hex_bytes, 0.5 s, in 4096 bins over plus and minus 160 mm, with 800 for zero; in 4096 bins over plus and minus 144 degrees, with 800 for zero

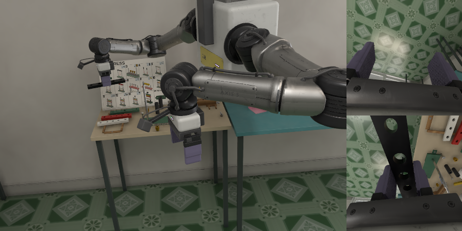R -360 535 1471, 0 100 0, -31 0 95, 32. L -5 440 702, 0 100 0, -30 0 95, 94. Base. Camera 1628, -4 45 89, 100 8 0

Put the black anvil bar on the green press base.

5D38F2859802807688FEE800800800800800800000800800800
